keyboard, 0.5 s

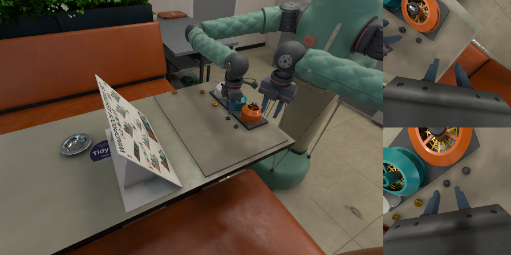R 177 529 704, 0 100 1, 8 1 -100, 36. L 294 438 565, 0 100 0, 75 0 -66, 38. Base. Camera 1351, 1 68 74, 100 -1 0

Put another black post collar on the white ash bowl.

R> d1 f33 w1
